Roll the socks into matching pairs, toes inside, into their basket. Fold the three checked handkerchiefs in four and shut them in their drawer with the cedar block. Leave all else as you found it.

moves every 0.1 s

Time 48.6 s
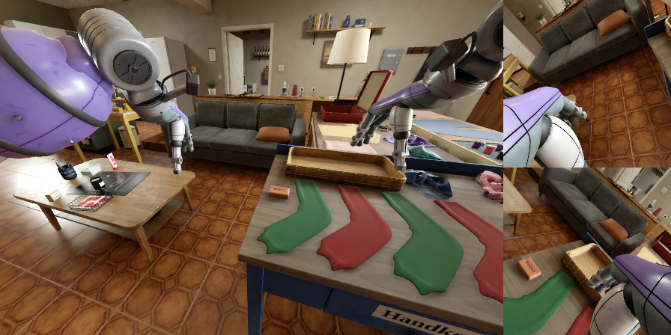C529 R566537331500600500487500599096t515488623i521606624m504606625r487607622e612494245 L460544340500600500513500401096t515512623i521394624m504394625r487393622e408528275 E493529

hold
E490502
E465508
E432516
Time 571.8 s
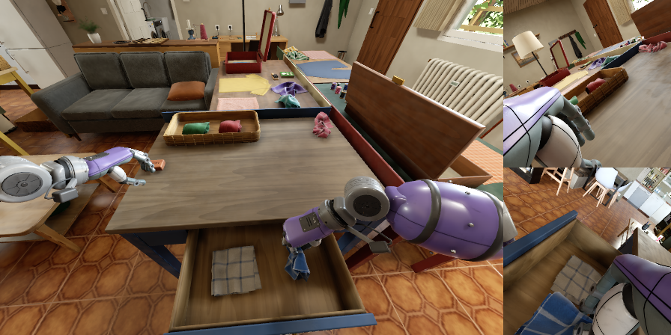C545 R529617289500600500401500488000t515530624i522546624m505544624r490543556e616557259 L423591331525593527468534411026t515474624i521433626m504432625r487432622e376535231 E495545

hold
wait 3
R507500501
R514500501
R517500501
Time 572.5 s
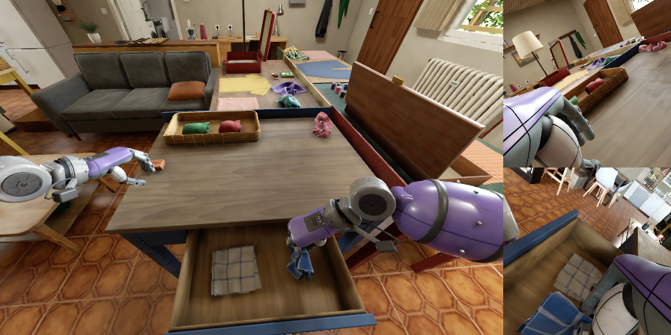C545 R533617289500600500401500488000t515530624i522546624m505544624r490543556e617555257 L424591331525593527468534411026t515474624i521433626m504432625r487432622e376535231 E495545

R517500502
R516500502
R517500502
R517500501
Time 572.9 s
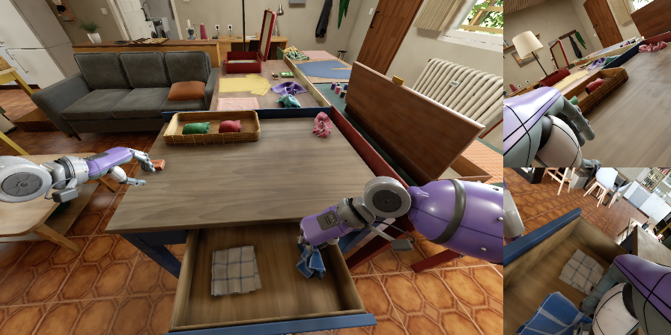C545 R540617290500600500401500488000t515530624i522546624m505544624r490543556e620551253 L424591331525593527468534411026t515474624i521433626m504432625r487432622e376535231 E495545

R516500501
R517500502
R516500502
R516500501
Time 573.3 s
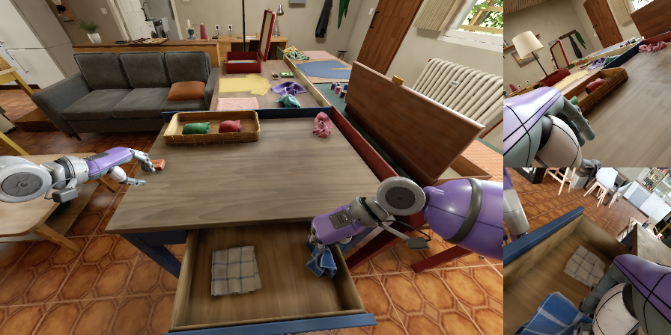C545 R547617291500600500401500488000t515530624i522546624m505544624r490543556e622547250 L424591331525593527468534411026t515474624i521433626m504432625r487432622e376535231 E495545

R515500501
R510500501
hold
hold
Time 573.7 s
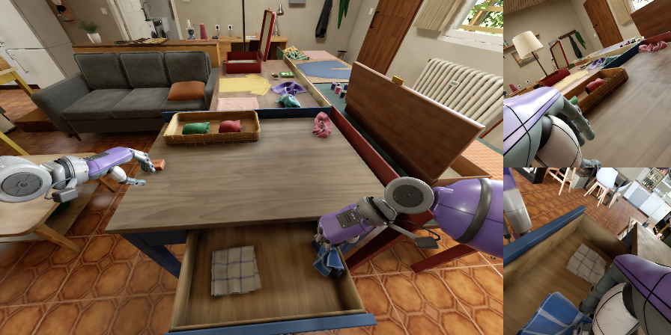C545 R551617291500600500401500488000t515530624i522546624m505544624r490543556e623545248 L423591331525593527468534411026t515474624i521433626m504432625r487432622e376535231 E495545

hold
hold
hold
hold
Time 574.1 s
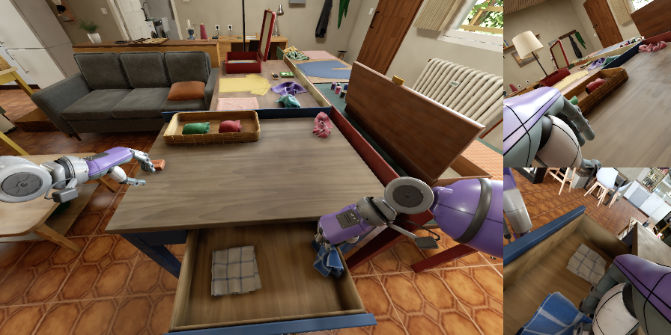C545 R551617291500600500401500488000t515530624i522546624m505544624r490543556e623545248 L423591331525593527468534411026t515474624i521433626m504432625r487432622e376535231 E495545

hold
hold
hold
hold
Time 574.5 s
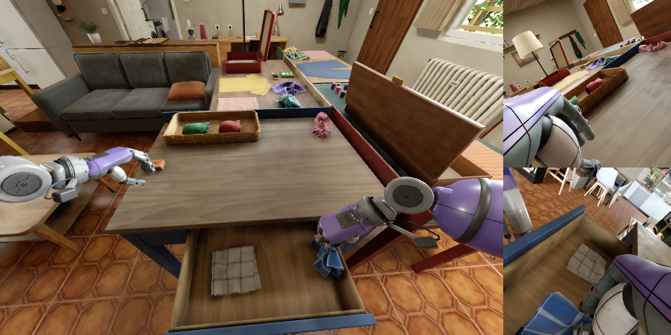C545 R551617291500600500401500488000t515530624i522546624m505544624r490543556e623545248 L423591331525593527468534411026t515474624i521433626m504432625r487432622e376535231 E495545

hold
R501501500
R504504500500501499500
R506507500500501497500
R507509501500501496500
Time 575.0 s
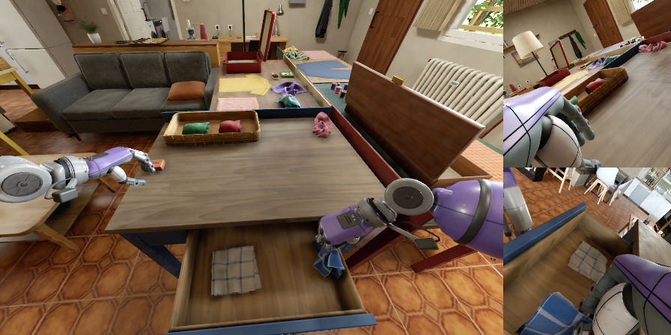C545 R552619291502600500401502489000t515530624i522546624m505544624r490543556e623545248 L424591331525593527468534411026t515474624i521433626m504432625r487432622e376535231 E495545

R506509501500501496500
R500507500500501497500
R493506499501501498500
R490506499501501498500
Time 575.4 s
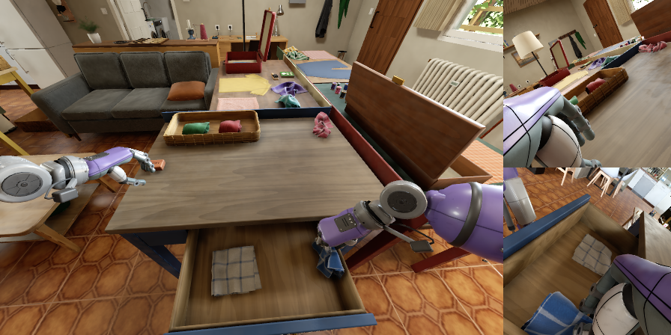C545 R553622291506600500401506490000t515530624i522546624m505544624r490543556e623547249 L423591331525593527468534411026t515474624i521433626m504432625r487432622e376535231 E495545

R490506499500501497500
R490506499
R489505499501501498500
R489505499501501498500
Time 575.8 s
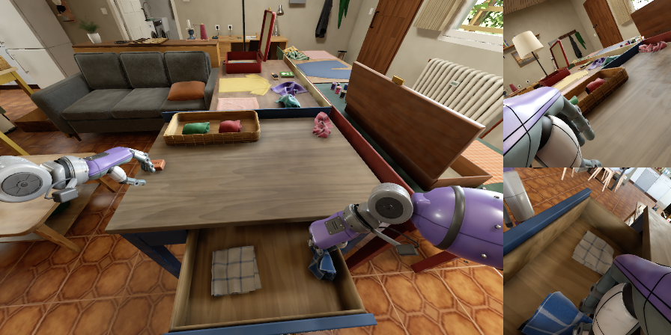C545 R548625291510600501401510491000t515530624i522546624m505544624r490543556e621551251 L423591331525593527468534411026t515474624i521433626m504432625r487432622e376535231 E495545

R490504500500500498500
R490503500
R491503499500500498500
R490503498
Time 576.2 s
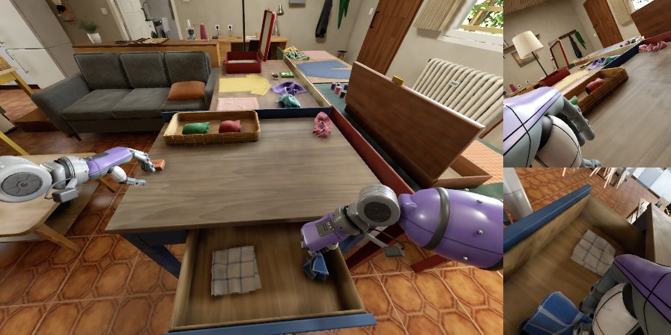C545 R544626291513599501401513492000t515530624i522546624m505544624r490543556e619555254 L423591331525593527468534411026t515474624i521433626m504432625r487432622e376535231 E495545

R490503499501500498500
R490504499e495505508
R490504499500500498500
R491504500500500498500
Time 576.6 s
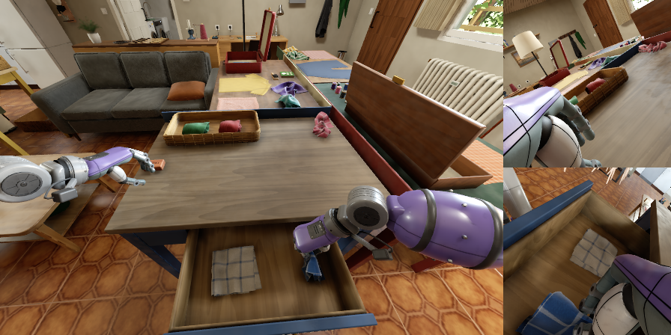C545 R540628290515599501402515492000t515530624i522546624m505544624r490543556e616557257 L424591331525593527468534411026t515474624i521433626m504432625r487432622e376535231 E495545

R491505500500500498500
R491506499500500498500
R491506499500500498500
R491507499500500498500
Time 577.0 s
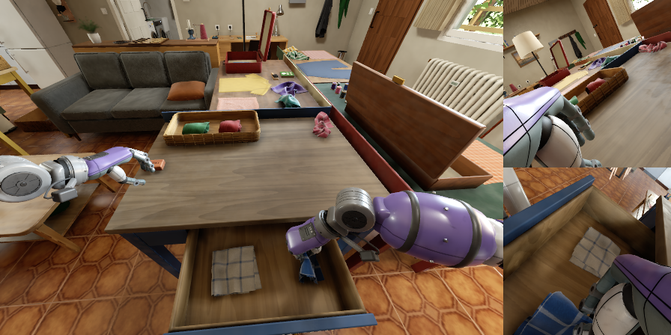C545 R536630290518598501402518492000t515530624i522546624m505544624r490543556e613561260 L423591331525593527468534411026t515474624i521433626m504432625r487432622e376535231 E495545

R491507499501500497500
R491506499
R492505499500500498500
R495503500
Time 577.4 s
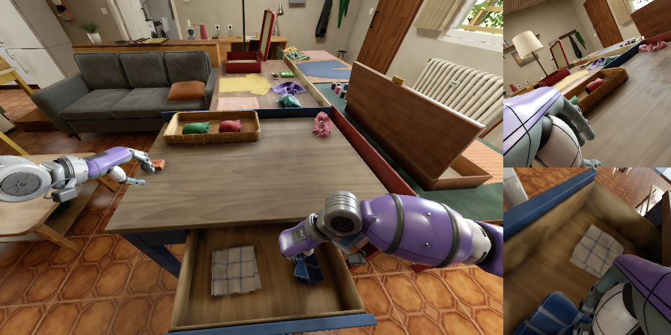C545 R532633289522598502403522492000t515530624i522546624m505544624r490543556e610565263 L423591331525593527468534411026t515474624i521433626m504432625r487432622e376535231 E495545

R498501500
hold
hold
hold
R497504500500500499500
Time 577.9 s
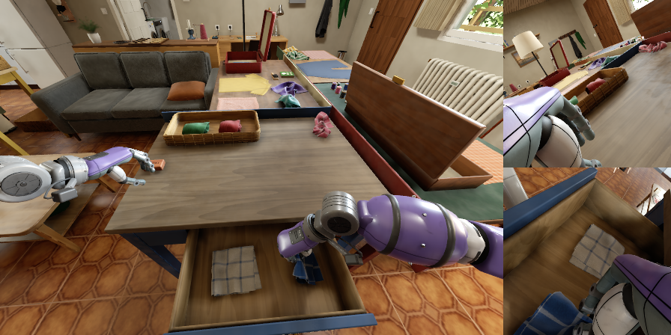C545 R532633289522598502403522492000t515530624i522546624m505544624r490543556e610565263 L424591331525593527468534411026t515474624i521433626m504432625r487432622e376535231 E495545

R494507500500500498500
R492508499500500497500
R492508499501500498500
R492508499501500498500
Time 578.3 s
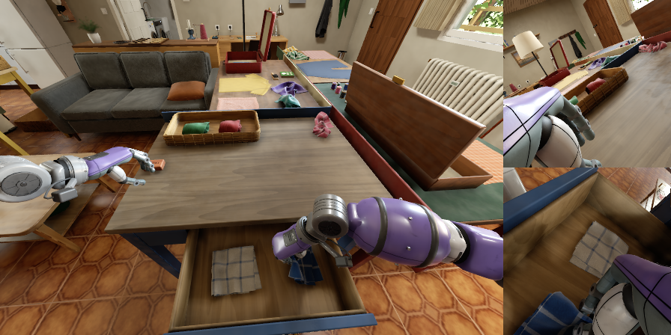C545 R529636289525597502404525492000t515530624i522546624m505544624r490543556e606569265 L424591331525593527468534411026t515474624i521433626m504432625r487432622e376535231 E495545

R492508499500500498500
R493509500500500498500
R492509500500500498500
R492509499500500498500
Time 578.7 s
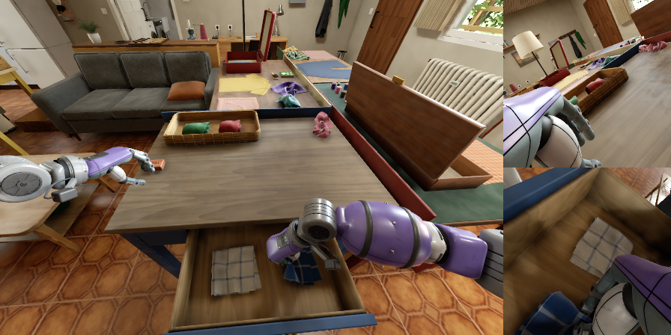C545 R525640289528596502404528492000t515530624i522546624m505544624r490543556e602573267 L424591331525593527468534411026t515474624i521433626m504432625r487432622e376535231 E495545

R492510499501500498500
R491510499
R491509499500500499500
hold
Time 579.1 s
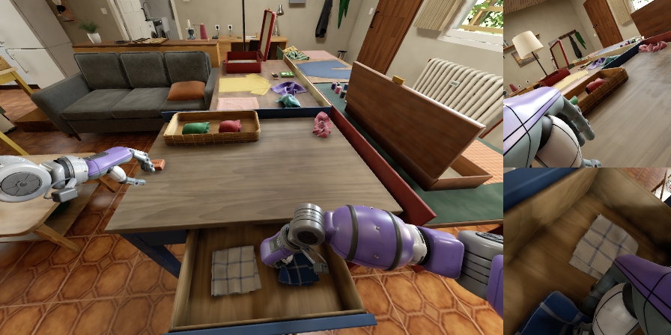C545 R522644289530595503405530492000t515530624i522546624m505544624r490543556e598576268 L423591331525593527468534411026t515474624i521433626m504432625r487432622e376535231 E495545

R499502500
hold
R500500500
hold
R500499500t501513496i501499499m501501498r500499502
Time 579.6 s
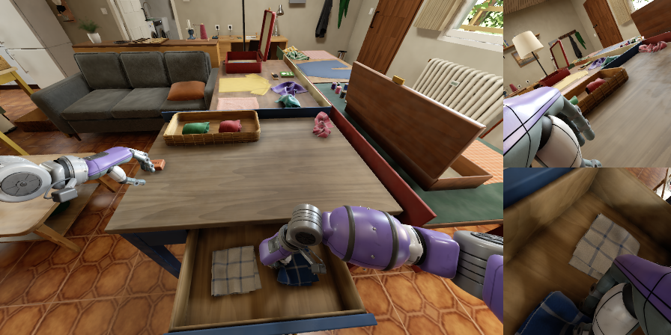C545 R522645289531595503405531492000t515530624i522546624m505544624r490543556e598577268 L424591331525593527468534411026t515474624i521433626m504432625r487432622e376535231 E495545

R501498500t500500499i502514502m502517502r500497506
R501498500500500501500t500490500i501522501m502524501r500498506
R501498501t500486502i500523501m501527501r500497507
R501498500t500489502i500518500m500517500r500499506
